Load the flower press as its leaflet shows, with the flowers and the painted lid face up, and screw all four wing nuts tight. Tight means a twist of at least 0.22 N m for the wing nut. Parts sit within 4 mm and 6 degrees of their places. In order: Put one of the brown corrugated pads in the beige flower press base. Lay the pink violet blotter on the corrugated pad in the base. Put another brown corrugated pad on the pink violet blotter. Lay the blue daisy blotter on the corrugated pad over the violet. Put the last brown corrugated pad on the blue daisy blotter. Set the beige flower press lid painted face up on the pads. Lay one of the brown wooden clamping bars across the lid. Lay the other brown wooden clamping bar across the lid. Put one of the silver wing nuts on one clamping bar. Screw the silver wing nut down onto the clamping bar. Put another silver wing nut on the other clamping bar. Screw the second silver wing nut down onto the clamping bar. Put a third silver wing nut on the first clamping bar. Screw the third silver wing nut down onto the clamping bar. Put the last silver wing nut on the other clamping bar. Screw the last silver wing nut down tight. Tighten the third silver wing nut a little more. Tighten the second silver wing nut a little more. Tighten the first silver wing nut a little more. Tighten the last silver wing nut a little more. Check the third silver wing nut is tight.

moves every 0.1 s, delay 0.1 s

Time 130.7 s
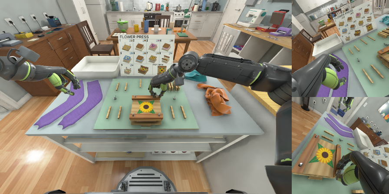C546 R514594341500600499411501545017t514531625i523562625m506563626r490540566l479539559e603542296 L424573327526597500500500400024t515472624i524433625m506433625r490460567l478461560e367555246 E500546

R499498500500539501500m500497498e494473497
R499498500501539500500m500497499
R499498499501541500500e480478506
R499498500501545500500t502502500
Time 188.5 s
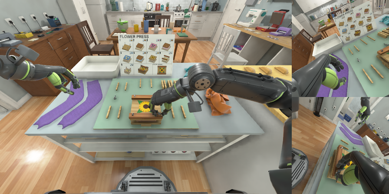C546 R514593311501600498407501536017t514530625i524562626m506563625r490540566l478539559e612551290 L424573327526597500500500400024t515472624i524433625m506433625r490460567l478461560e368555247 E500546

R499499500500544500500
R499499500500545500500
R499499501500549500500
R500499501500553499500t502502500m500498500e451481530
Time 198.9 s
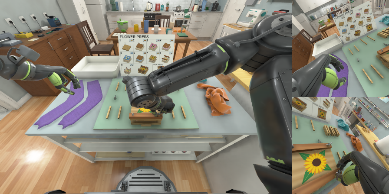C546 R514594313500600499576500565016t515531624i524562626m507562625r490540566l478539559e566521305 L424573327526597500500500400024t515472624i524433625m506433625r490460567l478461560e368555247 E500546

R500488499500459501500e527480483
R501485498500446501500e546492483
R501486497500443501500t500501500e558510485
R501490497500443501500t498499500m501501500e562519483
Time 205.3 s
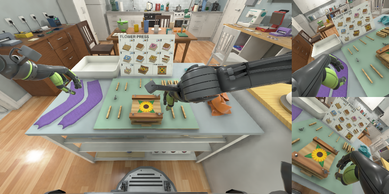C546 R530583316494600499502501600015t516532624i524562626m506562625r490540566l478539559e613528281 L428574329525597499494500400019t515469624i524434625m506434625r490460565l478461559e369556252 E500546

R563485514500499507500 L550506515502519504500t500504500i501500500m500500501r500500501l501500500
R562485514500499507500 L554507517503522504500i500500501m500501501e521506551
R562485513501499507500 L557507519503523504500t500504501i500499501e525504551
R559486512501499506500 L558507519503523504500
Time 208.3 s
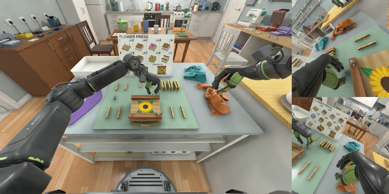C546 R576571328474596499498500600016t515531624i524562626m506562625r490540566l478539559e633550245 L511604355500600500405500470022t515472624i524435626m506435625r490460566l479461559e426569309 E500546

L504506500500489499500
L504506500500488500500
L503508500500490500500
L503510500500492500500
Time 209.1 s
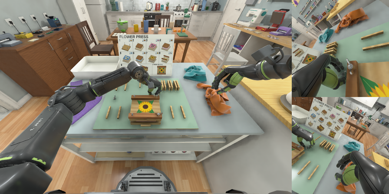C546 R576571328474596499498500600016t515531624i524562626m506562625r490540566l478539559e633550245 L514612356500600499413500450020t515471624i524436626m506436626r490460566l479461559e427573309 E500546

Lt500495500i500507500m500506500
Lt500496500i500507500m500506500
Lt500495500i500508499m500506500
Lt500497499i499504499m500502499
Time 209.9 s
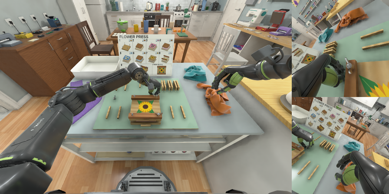C546 R576571328474596499498500600016t515531624i524562626m506562625r490540566l478539559e633550245 L514612356500600499413499450005t515465624i525445626m507444626r491460564l479461558e427572309 E500546

L500458499t501494498r500500497l501499498e503477505
L499449499500499500500t500495499i499503499l500499498e503471505
L495448497500495500500r499499498e500472503
L490454494500490500500m499502498l500499499e496474501
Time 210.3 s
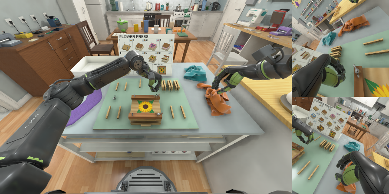C546 R576571328474596499498500600016t515531624i524562626m506562625r490540566l478539559e633550245 L514593356500600499414500449006t515465625i524445626m507444626r491460561l479460555e427561311 E500546

L482472491500481500500t501494498e486483497
L475491488500472500500e477489494
L469500485500466500500t502493498m500503499r500499499e476494493
L467499483500464500500l500500499
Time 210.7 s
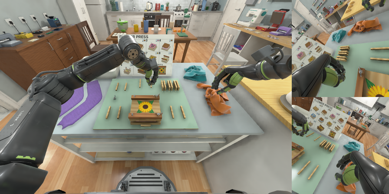C546 R576571328474596499498500600016t515531624i524562626m506562625r490540566l478539559e633550245 L507584353500600499430499428006t515465624i524445626m506443625r490459560l479459554e421556309 E500546

L468500483500464500500t501492498i499504499m500504499r500499498
L470500484500466501500l500500499
L475500486500471501500t501493498i498505498l500500499
L479500489499476500500
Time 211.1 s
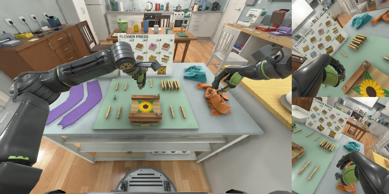C546 R576571328474596499498500600016t515531624i524562626m506562625r490540566l478539559e633550245 L494584346500600500476500403005t515464624i525445626m506443626r490458558l478459553e414554306 E500546

L483502491499481500500
L487505493499486501500
L492512496499492501500t501494498i499504499
L497516498t501495499i500503499m500503499
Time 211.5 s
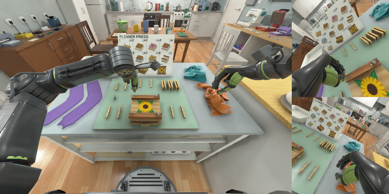C546 R576571328474596499498500600016t515531624i524562626m506562625r490540566l478539559e633550245 L486586343500600500506500400005t515464624i524445626m506444625r490458558l478459553e413554306 E500546

L499511499r500500501l501500501
hold
Lt501494498
hold
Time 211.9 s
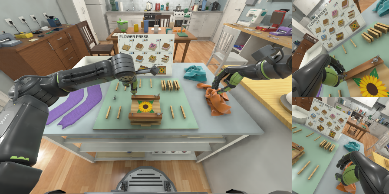C546 R576571328474596499498500600016t515531624i524562626m506562625r490540566l478539559e633550245 L486590342500600499508499400005t515465625i524445626m506444626r490458559l479459553e412557306 E500546

L499500499e500497500
L500502498
L500503498501500500500
L500505499
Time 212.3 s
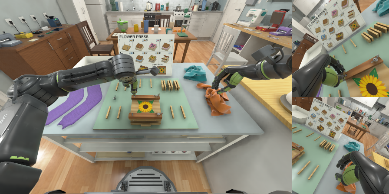C546 R576571328474596499498500600016t515531624i524562626m506562625r490540566l478539559e633550245 L486591342500600499508499400005t515465624i524445626m506444626r490458559l479459554e412557306 E500546

L499507499
L499508499
L499508499
L499504499
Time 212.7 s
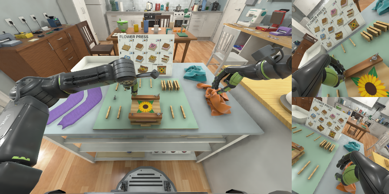C546 R576571328474596499498500600016t515531624i524562626m506562625r490540566l478539559e633550245 L486594342500600500508500400005t515465624i524445626m506444626r490458559l479459554e412559306 E500546

L499501500
Lt500493498
Li499503499
Lt500494498i499502499m500502499
L496499499t500498500i500501500m500501500
L494497499t500501500i500499500m500499500
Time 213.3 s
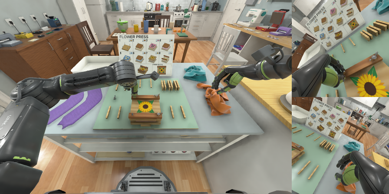C546 R576571328474596499498500600016t515531624i524562626m506562625r490540566l478539559e633550245 L486595342500600500508500400005t515466624i524446625m506444625r490458559l479459554e412559306 E500546

Lt500503500i500497500m500497500
L497498499500503500500t500505500i500496500m500495500
L499499500500521500500
L499500500500541500500t500501500i500498500
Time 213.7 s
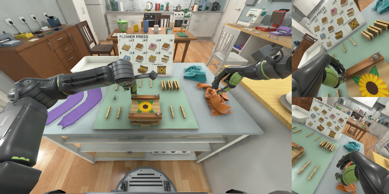C546 R576571328474596499498500600016t515531624i524562626m506562625r490540566l478539559e633550245 L485595342500600500502500400014t516470625i525441626m506441625r490458559l479459554e408559304 E500546

L499499501500550500500t500499500i499497500m500498500r500500502l500501502e468504481
L500498501500551499500t499498500r500500503l500502503
L500498501500550499500
L501498501500549499500r500500502l501501503
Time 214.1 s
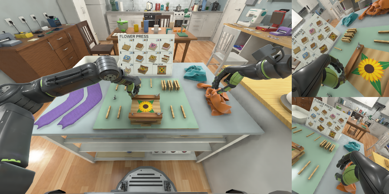C546 R576571328474596499498500600016t515531624i524562626m506562625r490540566l478539559e633550245 L485594342499600499436499423016t515469625i524438626m506438626r490458561l478461556e399561298 E500546

L501498501500548499500r500500502
L501498500500547499500i500500499
L501499500500548499500r500501501l500500501
L502499499500551499500t499498499r500501501
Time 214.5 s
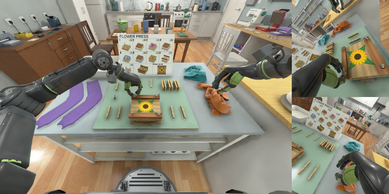C546 R577571328474596499498500600016t515531624i524562626m506562625r490540566l478539559e633550245 L485594343499600499401499484017t516470625i524437626m506438626r490458563l479461558e404564301 E500546

L502499499500552499500e537499519
L501499498501552500500i500501500r500501501
L501498498501552500500t498498499
L501498498500552500500i500502500e548483516
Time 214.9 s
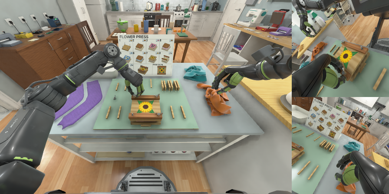C546 R577572328474596499498500600016t515531624i524562626m506562625r490540566l478539559e633550245 L486595343500600500418500557017t516469624i524437625m506438626r490459565l479461559e421564309 E500546

L500494498500524501500e521481507
L498488500501481501500e482490496
L496486500501453501500e457502486
L495486500500443500500i500499500e451502481
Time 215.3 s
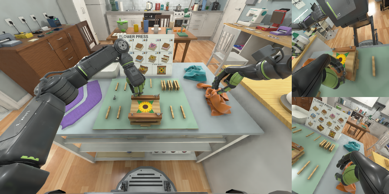C546 R576571328474596499498500600016t515531624i524562626m506562625r490540566l478539559e633550245 L486592343500600500423500564015t514468624i524439625m506438626r490460565l479461559e417559308 E500546

L496489500500442500500t501500501r500500501
L498492500500444500500l500500501
L499495499501447499500
L498497498501450499500
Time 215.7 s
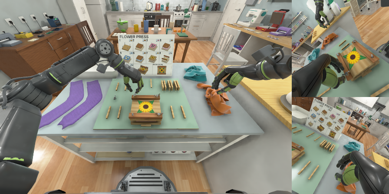C546 R577571328474596499498500600016t515531624i524562626m506562625r490540566l478539559e633550245 L486588343499600499401499486015t515468625i524438625m506438626r490460566l479461559e401557300 E500546

L497498498500453499500
L498498498500454499500e496480496
L498498498500454500500
L498498498500453500500
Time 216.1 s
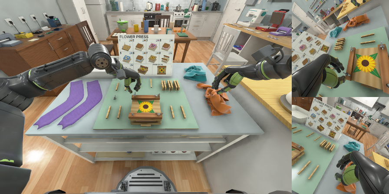C546 R577571328474596499498500600016t515531624i524562626m506562625r490540566l478539559e633550245 L485588343500600499433499426015t515468625i524438625m506438626r490460566l478461560e398550297 E500546

L499499497500449500500
L499499497500445500500e535484519
L500499497500443500500
L501500497500441500500e551472518
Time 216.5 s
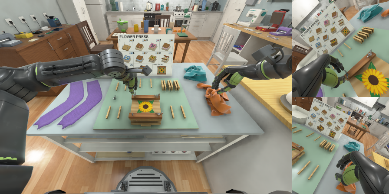C546 R577571328474596499498500600016t515531624i524562626m506562625r490540566l478539559e633550245 L485588342501600499493499400015t515468625i524438625m506438626r490460566l478461560e407546302 E500546

L501501497500441501500e554452509
L500501497500443502500e557447501
L500503497499448501500e553459497
L500506498500462500500e539473495
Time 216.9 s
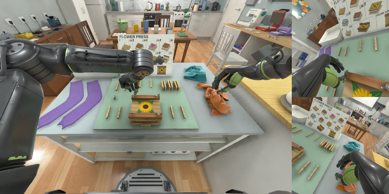C546 R576571328474596499498500600016t515531624i524562626m506562625r490540566l478539559e633550245 L485589341500600500577500436015t515468625i524438625m506438626r490460566l478461560e433525306 E500546

L499512500500494500500e513489497
L497515500500525500500e486498497
L496509500500545500500e466500494
L497502500500555500500e452504491
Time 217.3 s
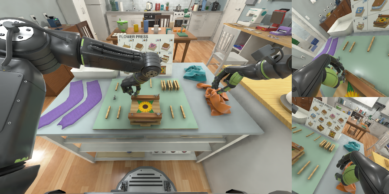C546 R576571328474596499498500600016t515531624i524562626m506562625r490540566l478539559e633550245 L485595341500600499574500433015t515468625i524438625m506438626r490460566l478461560e430522304 E500546

L499499501500559500500
L498499501500559500500
L498499501500556500500t498499499e451513482
L499499501501553499500t497499499i500501500
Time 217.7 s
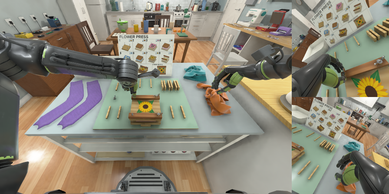C546 R576571328474596499498500600016t515531624i524562626m506562625r490540566l478539559e633550245 L485595342500600499498499400017t517469625i524437625m506438626r490460566l478461560e409527298 E500546

L499499501501547499500
L499499502501541499500t496500500e479512490
L499499502500538500500
L499498501500537500500
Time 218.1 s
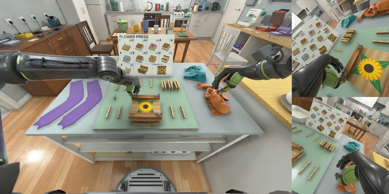C546 R576571328474596499498500600016t515531624i524562626m506562625r490540566l478539559e633550245 L485595342500600499442499419016t516469624i524437626m506438626r490460566l478461560e400531294 E500546

L499499501500537499500t496499499
L499499501500537499500
L500499501500539499500
L501499501500543500500
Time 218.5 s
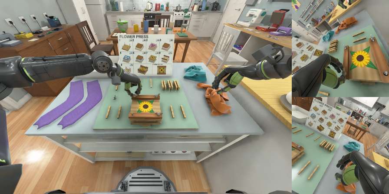C546 R577571328474596499498500600016t515531624i524562626m506562625r490540566l478539559e633550245 L485595343499600500406499467016t515469624i524437626m506438626r490460566l478461560e399542297 E500546

L501499500500546500500
L502499499499552500500i500502500
L502499499499557500500t498499500i500502499e546511524
L502499498499560500500t499499500
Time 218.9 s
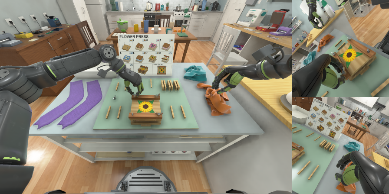C546 R577571328474597499498500600016t515531624i524562626m506562625r490540566l478539559e633550245 L486595343499600500407499537016t514469624i524437626m506438626r490460566l478461560e413550306 E500546

L501499497500557500500e557499520
L501499497499538500500
L499498498499515500500t500499501
Lt501499500i500502500
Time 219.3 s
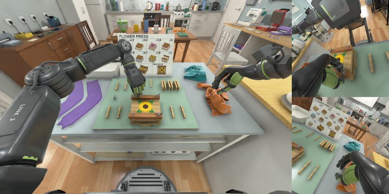C546 R576571328474596499498500600016t515531624i524562626m506562625r490540566l478539559e633550245 L486595342500600500450500586016t513469624i524437625m506438626r490460566l478461560e428550311 E500546

hold
hold
L499492499500477500500
L498486500500454500500t501499500
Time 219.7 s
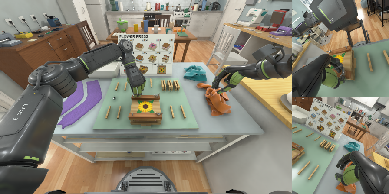C546 R576571328474596499498500600016t515531624i524562626m506562625r490540566l478539559e633550245 L487595342500600499447500585016t514469624i524438625m506438626r490460566l478461560e425550310 E500546

L497484500500444500500t501500500e449489481
L497485499500442500500i500499500e451485477
L498489499500444499500t500501500e457482475
L499493499501445499500e466476475
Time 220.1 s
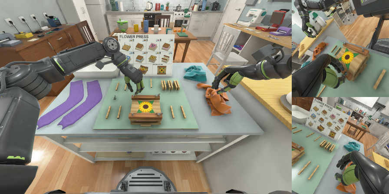C546 R576571328474596499498500600016t515531624i524562626m506562625r490540566l478539559e634550245 L486589343498600499402498519015t515468624i524439625m506438626r490460566l478461560e405544301 E500546

L499496498501451499500i500499500e477471478
L498496498501457498500e487470482
L498497498500460499500e495470486
L498498498500461499500
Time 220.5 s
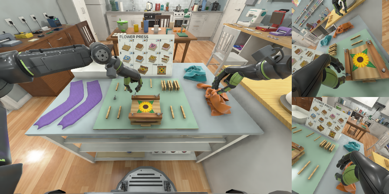C546 R577571328474596499498500600016t515531624i524562626m506562625r490540566l478539559e633550245 L485588343499600499413499452016t515469624i524438625m506438626r490460566l478461560e399532293 E500546

L499499498500461499500
L498500498500460500500e512484501
L498500497500456501500e516502512
L499499497500450500500
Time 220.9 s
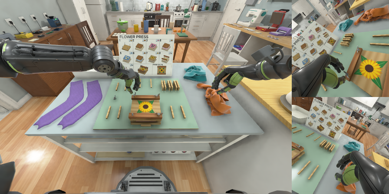C546 R577571328474596499498500600016t515531624i524562626m506562625r490540566l478539559e633550245 L485588342499600498447498415016t515469624i524438625m506438626r490460566l478461560e402525292 E500546

L500499498501446500500
L500498498501443501500
L500499497500441501500e555486516
L501500497500441500500e556489512
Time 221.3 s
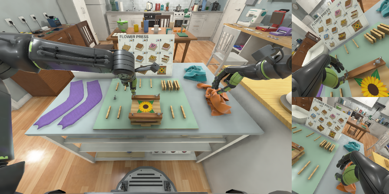C546 R576571328474596499498500600016t515531624i524562626m506562625r490540566l478539559e633550245 L485588342500600499533499406016t515469624i524438625m506438626r490460566l478461560e422521301 E500546

L501502497500445500500
L501504497499451500500
L500510498499474500500
L498517499499508501500
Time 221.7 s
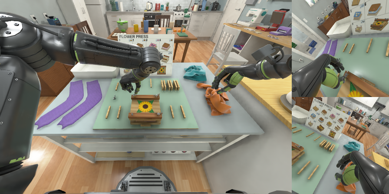C546 R576571328474596499498500600016t515531624i524562626m506562625r490540566l478539559e633550245 L485589341500600499586500449016t515469624i524438625m506438626r490460566l478461560e436521305 E500546

L497515499500535500500
L497507499500550500500
L498501500500558500500
L499499501499559500500e448506485
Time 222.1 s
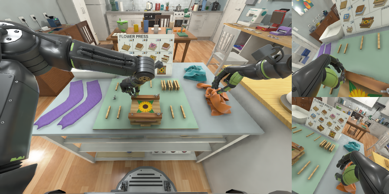C546 R576571328474596499498500600016t515531624i524562626m506562625r490540566l478539559e633550245 L485595341499600499551499414016t515469624i524438625m506438626r490460566l478461560e422524303 E500546

L499499501499558500500t499499500
L499499501500555499500e453513482
L499500501500551499500i500501500
L499499501500544499500t498499500
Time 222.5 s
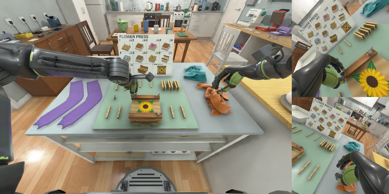C546 R576571328474596499498500600016t515531624i524562626m506562625r490540566l478539559e633550245 L485595342499600498470498404017t516469625i524437625m506438626r490460566l478461560e404530296 E500546

L499499501500540499500
L500499501500539499500e487514496
L500499501500538498500i500502500
L500499501500537498500t498499500e497534507
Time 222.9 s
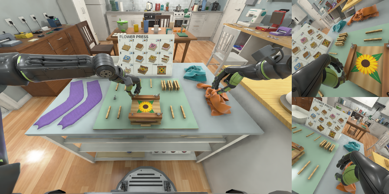C546 R577571328474596499498500600016t515531624i524562626m506562625r490540566l478539559e633550245 L485595342498600499426498433016t516469625i524437626m506438626r490460566l478461560e399534294 E500546

L500499501500538499500t497499499e504548513
L500499500499544500500e514553517
L501499500499549500500i499502499e528541521
L501499500499553499500
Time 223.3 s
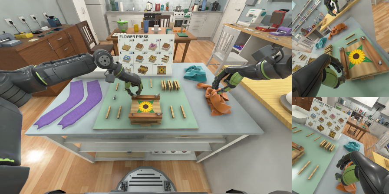C546 R577571328474596499498500600016t515531624i524562626m506562625r490540566l478539559e633550245 L486595343499600500401499485016t515469624i524437626m506438626r490460566l478461560e401552299 E500546

L502499499499558499500
L502499498499560499500
L502498497499558500500e557493519
L501493498500526500500
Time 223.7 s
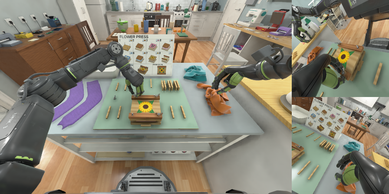C546 R576571328474596499498500600016t515531624i524562626m506562625r490540566l478539559e633550245 L486595343500600499429500570016t514469624i523438625m506438626r490460566l478461560e425557310 E500546

L499487499500480500500
L496485499500451500500t499499500i501500500
L496486499500443500500t501500501i501499501
L497489499500444500500
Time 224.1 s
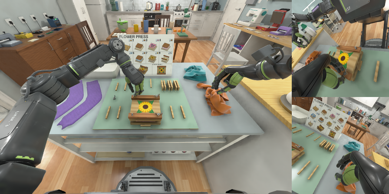C546 R576571328474596499498500600016t515531624i524562626m506562625r490540566l478539559e633550245 L486591343499600500411499545015t513468624i524439625m506438626r490460566l478461560e411556305 E500546

L499492499500447499500t502500500i500499500
L499495499500450499500
L498497499500452499500e479483485
L498498498500454499500
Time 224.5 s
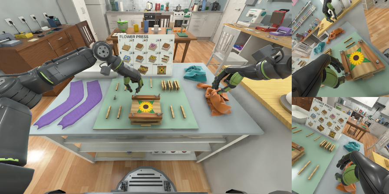C546 R577571328474596499498500600016t515531624i524562626m506562625r490540566l478539559e633550245 L486588343499600499405498469015t515468624i524438625m506438626r490460566l478461560e399551298 E500546

L498498498500455500500
L498499498500455500500e504479500
L498499498501454500500
L499499497501451500500
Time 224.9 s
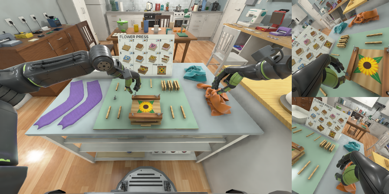C546 R577571328474596499498500600016t515531624i524562626m506562625r490540566l478539559e633550245 L485588342499600499445498417015t515468624i524438625m506438626r490460566l478461560e400543297 E500546

L499499497500447500500e533484517
L499499498500444500500
L500499498500442501500e550485520
L501499497500441501500e556473514
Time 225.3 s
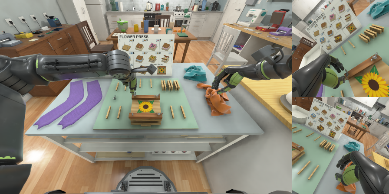C546 R576571328474596499498500600016t515531624i524562626m506562625r490540566l478539559e633550245 L485588342500600499520499402015t515468624i524438625m506438626r490460566l478461560e416537305 E500546

L501500497500442501500e558459504
L500502498500447501500e553464499
L500504498500457500500e542479499
L500511499500487500500e518490498
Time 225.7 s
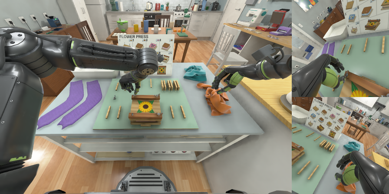C546 R576571328474596499498500600016t515531624i524562626m506562625r490540566l478539559e633550245 L485589341500600499580500440015t515468624i524438625m506438626r490460566l478461560e433525306 E500546

L498516500500520500500e492496497
L496512500499543500500
L497504500500554500500
L498500500500558500500
